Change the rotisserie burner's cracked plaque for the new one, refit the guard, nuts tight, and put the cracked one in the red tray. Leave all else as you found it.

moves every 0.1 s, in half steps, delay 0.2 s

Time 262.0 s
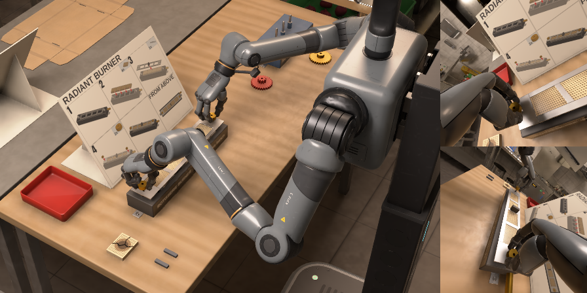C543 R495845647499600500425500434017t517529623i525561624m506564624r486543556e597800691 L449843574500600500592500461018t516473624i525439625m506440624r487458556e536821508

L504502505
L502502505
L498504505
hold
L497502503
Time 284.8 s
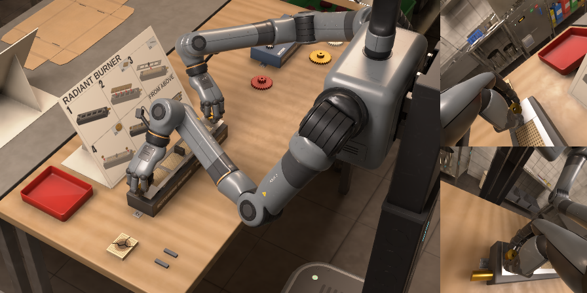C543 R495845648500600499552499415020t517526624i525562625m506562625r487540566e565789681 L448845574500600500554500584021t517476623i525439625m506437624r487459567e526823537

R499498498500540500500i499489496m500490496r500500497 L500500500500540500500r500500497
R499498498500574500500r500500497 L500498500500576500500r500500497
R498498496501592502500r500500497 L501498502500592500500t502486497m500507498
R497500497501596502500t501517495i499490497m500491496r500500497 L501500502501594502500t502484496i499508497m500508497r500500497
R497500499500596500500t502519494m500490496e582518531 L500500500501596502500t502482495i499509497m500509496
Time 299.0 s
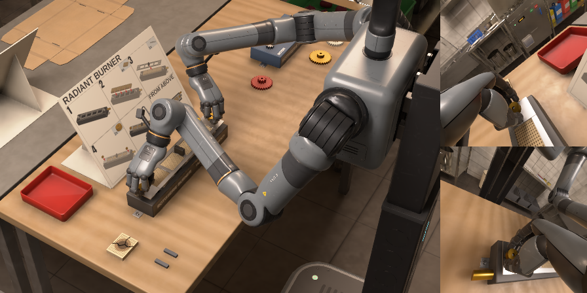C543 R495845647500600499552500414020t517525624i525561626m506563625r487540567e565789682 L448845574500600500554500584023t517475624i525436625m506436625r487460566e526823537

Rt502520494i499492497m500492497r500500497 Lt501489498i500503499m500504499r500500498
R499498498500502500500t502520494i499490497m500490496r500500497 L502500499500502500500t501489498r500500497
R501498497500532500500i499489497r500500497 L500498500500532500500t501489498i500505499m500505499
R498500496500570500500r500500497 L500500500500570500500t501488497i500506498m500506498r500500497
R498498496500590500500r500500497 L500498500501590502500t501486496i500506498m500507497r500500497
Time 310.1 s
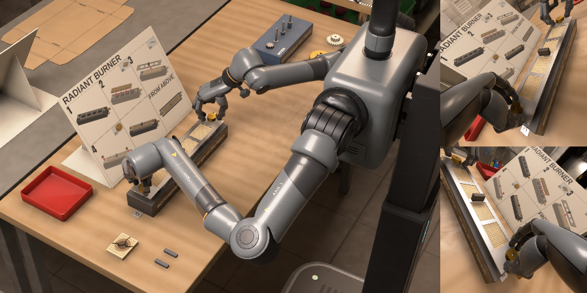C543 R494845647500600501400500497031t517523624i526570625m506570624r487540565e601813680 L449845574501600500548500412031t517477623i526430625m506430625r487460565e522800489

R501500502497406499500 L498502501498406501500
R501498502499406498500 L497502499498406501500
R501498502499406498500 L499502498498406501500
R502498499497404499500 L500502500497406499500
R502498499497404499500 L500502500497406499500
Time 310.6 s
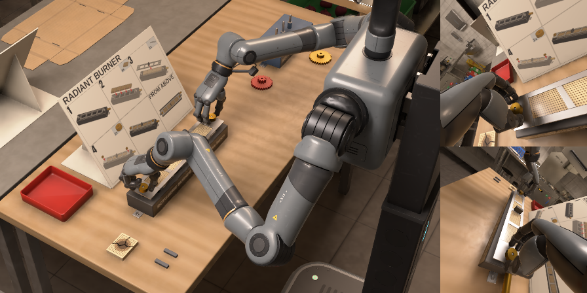C543 R495846647499600501438501422030t517523624i526570625m506570624r487540567e593798692 L449845574500600501598500479031t517477623i526430625m506430625r487460567e530816501

R502498499499406498500 L500502500497408499500
R502498499499404498500 L502502499497406499500e478510598
R500498500499404498500 L502500499499406498500t500499501
R499498498499426498500 L503500501499428498500e490500590
R501498497499464498500 L503502503497464497500t500499500
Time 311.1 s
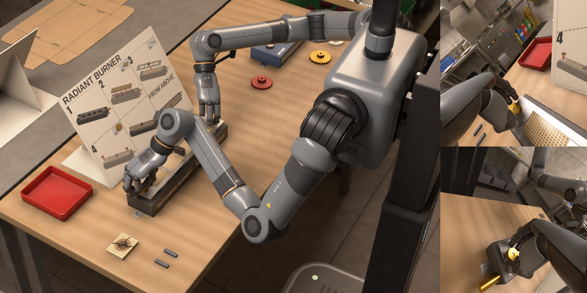C543 R495846648499600500520500402030t517523624i526570625m506570624r487540567e573791686 L448845574499600501579500562031t517477623i526430625m506430625r487460567e527823525

hold
R502498499500498500500
L502498499
hold
R500500500
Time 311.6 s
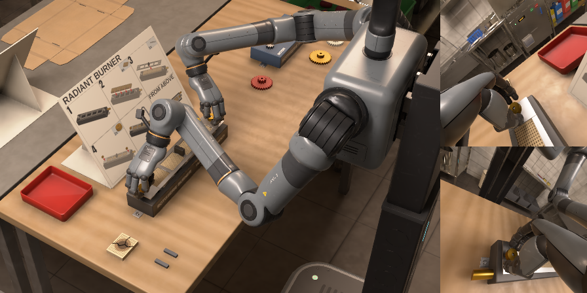C543 R495846648500600499551499414030t517523624i526570625m506570624r487540567e565788682 L449846574500600500554500584030t517476624i526430625m506430625r487460567e526823537

hold
L503498501
hold
hold
hold
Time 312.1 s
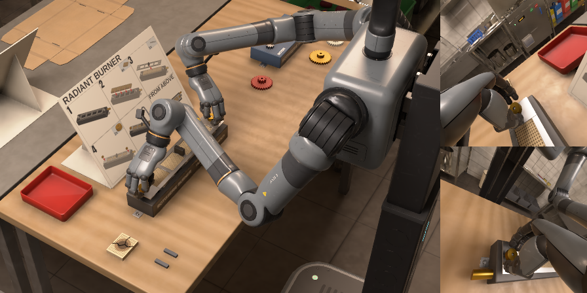C543 R495846647500600499552499414030t517523624i526570625m506570624r487540567e565788682 L449845574500600500554500584030t517476623i526430625m506430625r487460567e526823537

Rt500505500i500495500m500495500 Lt500496500i499506500m500505500
hold
Rt500505500i500495500 Lt500496500i499506500m500506500
Rt500499500i500495500m500495500 Lt500501500i499506500m500506500
Ri500495500m500495500 Li499506500m500506500
Ri500499500 Li500501500m500503500
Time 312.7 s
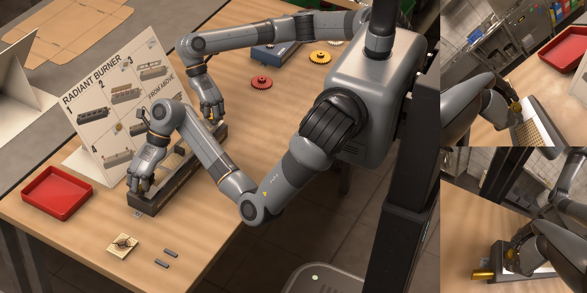C543 R495846648500600499552499414022t516526624i525565625m506565624r487540567e565788682 L449845574500600500554500584022t517474624i525435625m506435625r487460567e526823537

Rt501503500i500498500m500500499 Lt501491498i500504498m500502498r500500499
Rt501511498i500496499m500498499r500501499 Lt501483496i499507497m500504497r500500497
Rt502518496i499492498m500495498r500500497 Lt502478494i499511496m500507496
Rt502518495i499491497m500493498 Lm500508497r500500497
R500500500500522500500t502518495i499489496m500492497r500500497 L500500500500522500500r500500497
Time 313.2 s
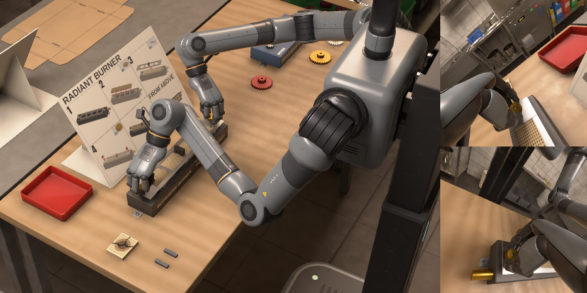C543 R495846647500600499552499414019t516527624i525563625m506563624r487540566e565788682 L449845574500600500554500584019t516473623i525437625m506438624r487460565e526823537

R499500498500562500500m500492497r500500497 L500500500501562502500r500500497
R501498497500590500500r500500497 L500498500501590502500r500500497
R499498498500598500500t502519495i499489497m500492497r500500497 L500500500500598500500
R497500499500598500500t503520494i499488497m500491497r500500497 L500500500500600500500r500499497e516484399
R497500499500600500500 L500500500501600502500
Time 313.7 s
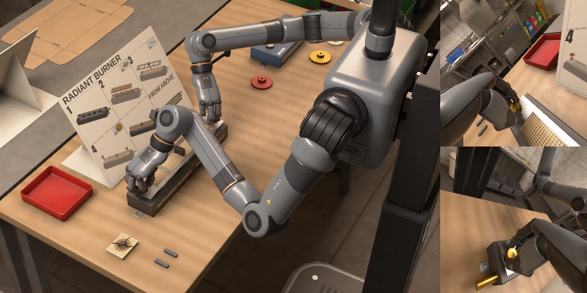C543 R495846647500600500515500401018t516528624i525562625m506561624r487540562e574792687 L449846574500600500582500557018t517472623i525438625m506438624r487460561e529824526

R498500501499600503500i499488496r500501498 L500500500501600502500
R498500501499600503500r500501498 L500500500500600500500r500499498
R498500501500598500500 L500500500500600500500
R497500499500598500500e541552469 L500500500503600501500
R497500499500600500500m500492496r500501499 L500500500503600501500
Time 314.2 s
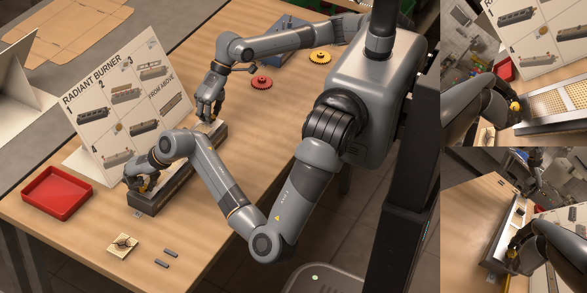C543 R495846647500600500429500429017t516528624i525562625m506561625r487541558e595798692 L449846574500600499595499468018t517472623i525438625m506439624r487458558e531817501

R497500499501600502500 L500500500502598499500
R498500501501600502500 L499500498500598500500
R498500501500600500500 L501500497500600500500e443464519
R498500501500600500500 L499502498502600499500
R498500501502600499500 L500502500501600497500
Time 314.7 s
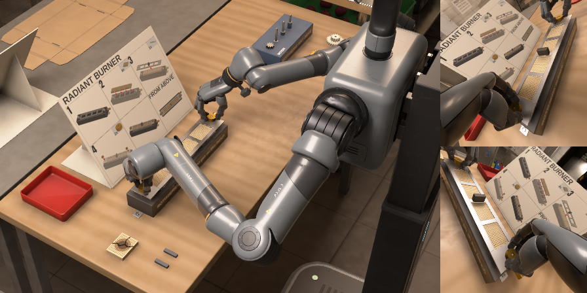C543 R494846647499600500401499513017t516528624i525562625m506561624r487542557e600814679 L449846574500600499532499405018t517472623i525438625m506439624r487458556e520800491

R499500503501600497500 L500502500500600500500
R499500503501600497500e431514419 L500502500500602500500
R499500503501578497500 L500500500499578498500
R500498500501540497500 L500500500499538498500
R500498500
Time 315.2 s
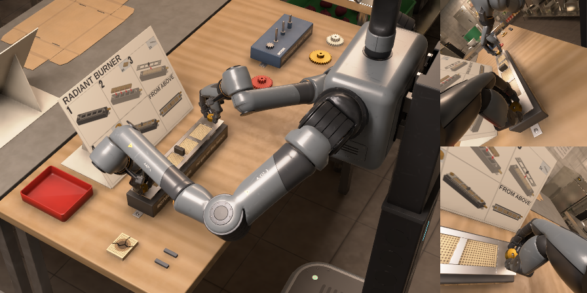C543 R494846647499600500458500591017t515527624i525562625m506561624r487542557e585823655 L449846574500600501436500423017t517472623i525437625m506439624r487458556e502794508

hold
Rt505521494r500501500
R500498500502494499500t503511498i500495499m500496499 L500502500500496500500t500491498i500506499m500504499
R500498500502486499500t499500500i500499500m500499500r500499500 L501502502500486500500t500501500i500501500m500501500
R500500500500462500500t500499500i500501500m500501500r500499500 L501502502500462500500i500499500m500499500
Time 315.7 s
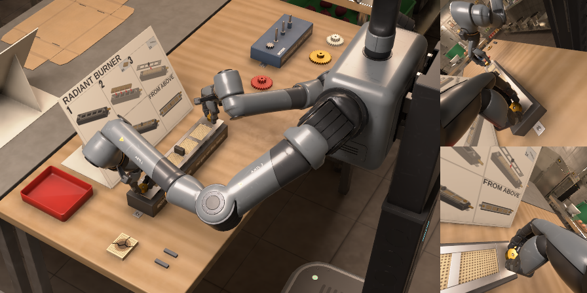C543 R494846647500600500467500595017t515527624i525561625m506561624r486542556e584822654 L449846574500600500430501429018t517472623i525437625m506439624r487458556e501794509

R499500498499430498500t499499500i500501500m500502500 L501502502500430500500t500501500i500498500m500498500
R500500496500410500500t500499500i500502500m500503500e554484577 L500500500500410500500t500501500i500497500m500497500
R503500497500404500500t500498500i500503500m500503500 L502500499500404500500t501501500i500497500m500497500
R504500498500402500500t501496499i501507499m500506499r500499504 L501500502500402500500t500503500i501493500m500493500r500501504
R502500499498402501500m500506500r500499505 L499500503502402499500t500502500m500493500r500501505
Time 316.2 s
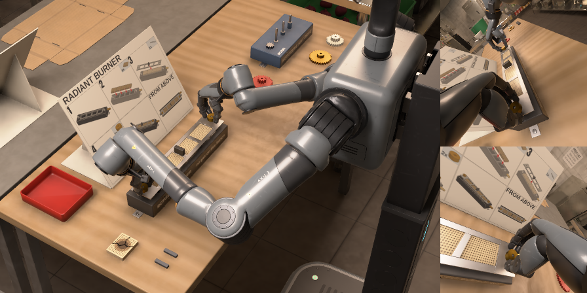C543 R494846647500600501422499562023t515524624i525564625m506564625r487542557e595819669 L449846574500600499478500403024t517475623i525435625m506436625r487458556e512797496

R500502500497404499500t502500500m500504500r500499505 L496498502503402501500t500501500m500496500r500500506e558530472
R500500500497404499500t501502500i500502500r500499506 L498498501501402502500r500501506
R501500502498402501500r500500505 L499500503501402502500t500499500i500500499r500501505
R501500502498402501500r500500504 L497498503501404502500i500501500e544564539
R501500502497402499500 L497498503501402502500i500501500r500500502
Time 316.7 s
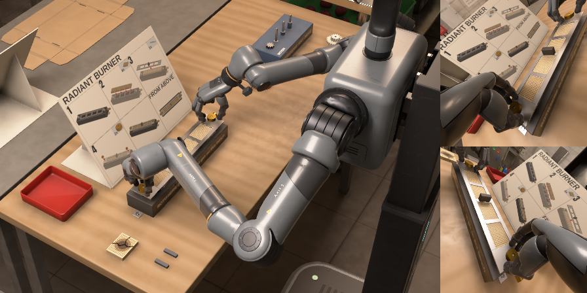C543 R494846646500600501401500486031t516522624i526570624m506570624r487540562e600810684 L449846574501600500556499417032t517477623i526429625m506429625r487459563e523802490

R501498502497404499500 L498500501500402500500
R501498502497424499500 L497500499498402501500
R500498500497462499500 L499500498498402501500
L500498500498402501500e488532591
L500498500498402501500
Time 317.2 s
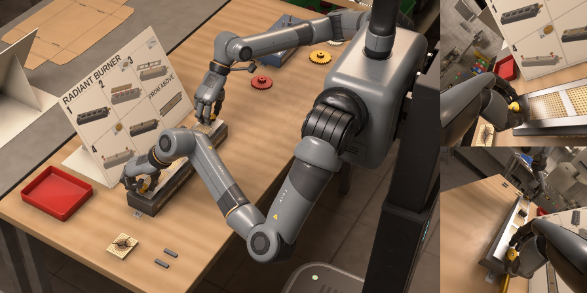C543 R495846647499600500445500416030t516523623i526570624m506570624r487540566e591794693 L449846574501600501600499492030t517476623i526430625m506430625r487460567e531818505

R500500500 L500500500498402501500
L500500500500402500500
L500500500497424499500
L502500499497462499500
L502498499
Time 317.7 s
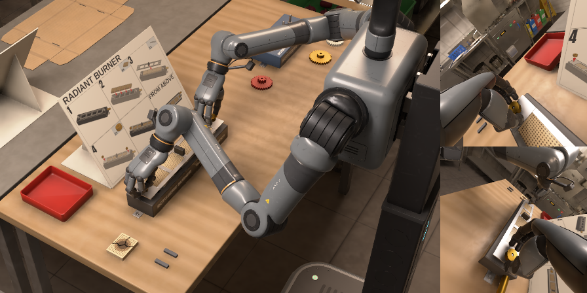C543 R494846647499600499449499414030t516523623i526570624m506570624r487540566e590794693 L449846574499600501567499574030t517476623i526430625m506430625r487460567e527824531

hold
hold
hold
Rt500502500i500499500m500498500 Lt500498500i500503500m500503500
Rt500505500i500496500m500495500 Lt500496500i500505500m500505500
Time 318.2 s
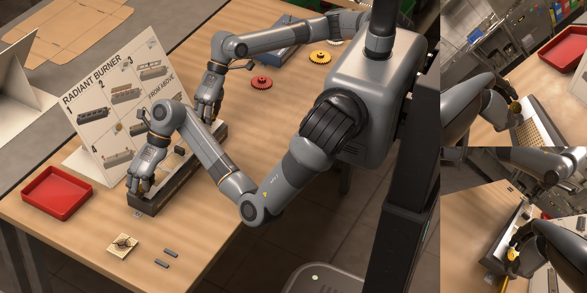C543 R495846647499600500449499414030t516523623i526570624m506570624r487540566e590794693 L449846574500600500554500584030t517476623i526430625m506430625r487460567e526823537

Lt500496500i499505500m500505500
Rt500499500i500496500m500495500 Lt500496500i499505500m500505500
Ri500496500m500495500 Lt500501500i499505500m500505500
Ri500496500m500495500 Li500501500m500505500
Ri500496500m500495500 Lt501487497i499507498m500506498r500500499
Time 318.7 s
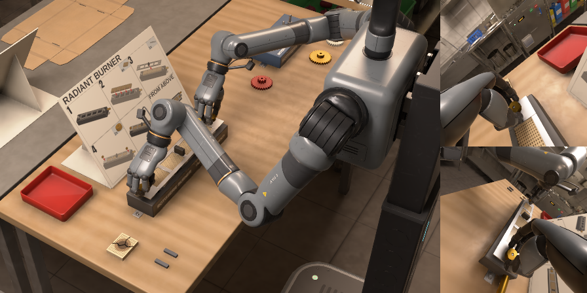C543 R495846647499600499449499414024t516525624i525566624m506565624r487540566e590794693 L449846574500600500554500584022t517473624i525435625m506435625r487460567e526823537

Ri500496500m500498500 Lt503471490i499513495m500511494r500500497
Ri500496500m500501500 Lt503469489i499514495m500512494
Ri500496500 Lt503473491i499512496m500510495r500500497
Rt502515497i500495498m500493497r500500499 Lt503472490i499514495m500512495r500500497
Rt503526493i499489496m500487495r500500497 Lt503471489r500500497
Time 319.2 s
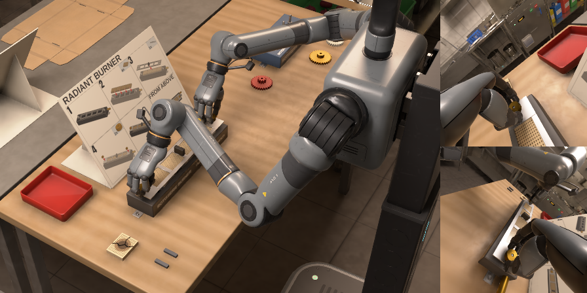C543 R494846647499600499449499414022t516523624i525561625m506561625r487540566e590794693 L449846574500600500554500584018t517472623i525437625m506438624r487460564e526823537

R501500502500504500500 L500500500500504500500i499515495m500513494r500500497
R500500500500526500500t503527491i499488495m500487494r500500497 L500500500500526500500t504470489r500500497
R500500500502552499500r500500497 L500500500500550500500
R500500500500564500500t503528490i499487495m500486493 L500498500500562500500t505468487i499516494m500514493r500499497
R499500498501564502500t504531489i499485494m500484492r500500497 L500500500500566500500t505465485i499518493m500516492
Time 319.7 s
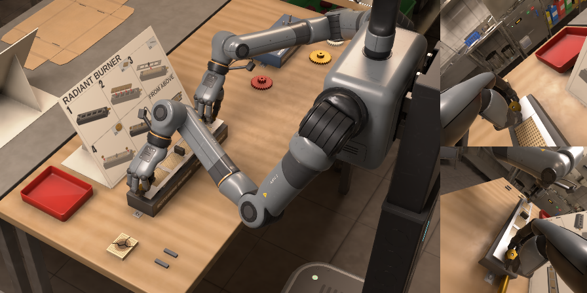C543 R494846647500600500438500422017t516526623i525561624m506560625r487540563e593795693 L449846574500600500565500576018t516471623i525437625m506438624r487459559e527824531

R498500501501564502500t506534486i499483493m500482490r500500497 L498500501501566502500t505463483i498520492m500517491
R498500501500566500500t507535485m500480490 L498498501501564502500m500517492r500499499
R498500501500566500500t506529489i499487495m500483492r500501497e516550462 L498498501500564500500
R499500503500566500500t505528490i499488496 L498498501500566500500r500499499
R499500503500566500500t506531488i499487495m500481490 L498498501501566502500e504476435
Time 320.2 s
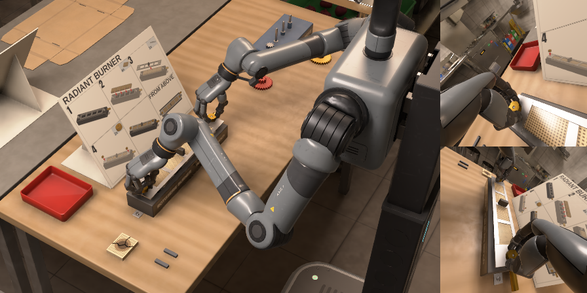C543 R494846646500600500406500465016t515527623i525559624m506561625r487540559e599803690 L449846574500600500595500532017t516471623i525437625m506438624r487458557e531823517

R499500503500566500500t507535486i499485494m500478489r500501499 L498498501501564502500
R499500503500566500500t509535485m500478488r500502499 L499498503500564500500
R499500503502562499500i499486494 L499498503500562500500
R502500504502548499500t512534486 L499498503503548501500
R502500504500532500500 L499498503503532501500
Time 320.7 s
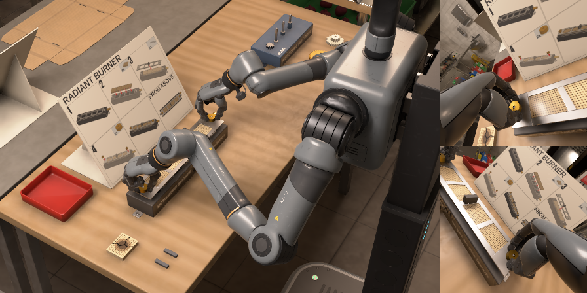C543 R494846646500600500403500524015t511528623i524558624m506562625r486542556e599815678 L449846574500600499596500472016t516471623i525437625m506439624r486457556e531817502

R501500502500500500500 L501498502500500500500
hold
Rt514535486i499488495m500477488
hold
hold
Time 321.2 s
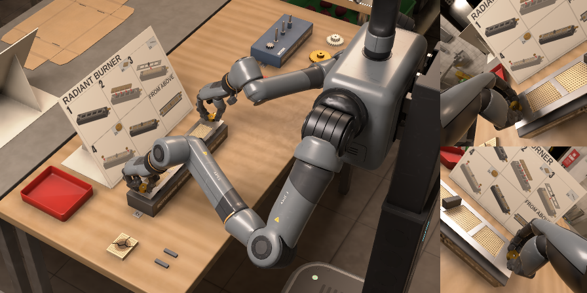C543 R494846646500600501409499542015t512528623i524557623m506562625r486543556e597817673 L449846574500600500589500454016t517471623i525437625m506439624r486457556e531814497

L502498504500504500500
L500498504500524500500
L500498504500546500500
Rt513535485 L500498504500560500500t505463483m500514493
L502498504500564500500
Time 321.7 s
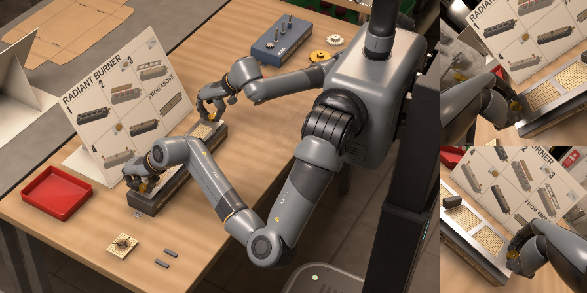C543 R494846646500600501409499542016t513527623i524557624m506562625r486543556e597817673 L449846574500600500586500448016t517471623i525437625m506440624r486457556e530812496

L502498504501566502500
L502496505501562502500
L504496505502540499500t498465484
hold
R503500501500500500500 L503498501500498500500
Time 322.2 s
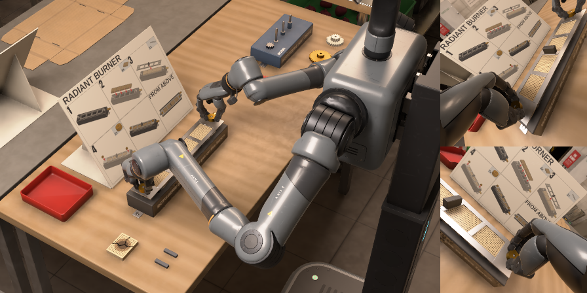C543 R494846646500600501409499541016t514527623i524557624m506562625r486543556e597817674 L449846574499600499545500411014t523470623i525437625m506441624r486457556e522802490

Rt513535484m500477487
Lt496465484i498521492m500512494
hold
hold
R501498502t511530488i499489495m500480489 L502498504t496469487i499518493m500510495
Rt505513497i500495498m500491496 L502496504t498487496i499508498m500504498
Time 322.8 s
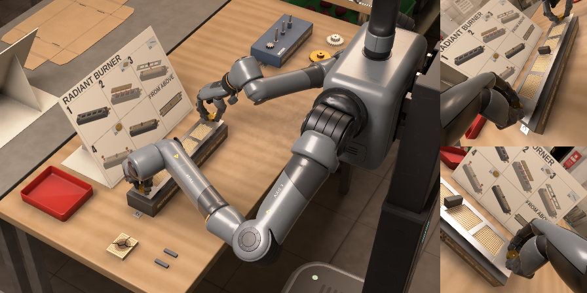C543 R494846646500600501408500540016t514527623i525558623m506562625r486543556e597817674 L449846574500600500541500409015t522470623i525436625m506441624r486457556e522801490

Rt500499500i500501500m500500501 Lt501500500i500499500m500499500
Rt500499500m500501500 Lt500501500
R503496501t501499500i500502500m500502500 Lt500501500i500499500m500498500
Rt501499500i500502500m500502499 L503494503t499501500i500498500m500498500
R503494501t501497500i500505500m500504499 L503482501t499503500i500496500m500495500r500500501
R501492502t501491500i501513500m500511499r500499505 L501472497t497509500i501491500m500488500r500501505
R501486502t502488500i502521500m500515499r500497506 L495472485498494501500t495515499i501487499m500482499r500503506
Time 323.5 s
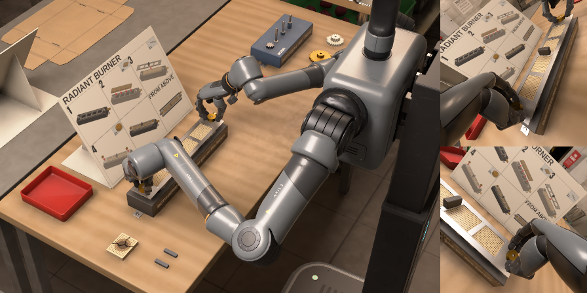C543 R494845646500600501409500541023t515524623i525562624m506565625r486543556e597817674 L449845574500600500541500409022t523473624i525434625m506437624r486457556e521801490

R502480499t502491501i502516501m500512500r500499506 L490480467500488500500t496517500i502484500m500481500r500502507
R501472497i501507500m500506500r500499505 L482486446500480500500t497514500i501486500m500485500r500501505
R501464497t500499500r500499505 L476492427500474500500r500500504
R507454501500496500500i500499500 L472498414500468500500
R512446503500494500500 L472502408500466500500r500500502
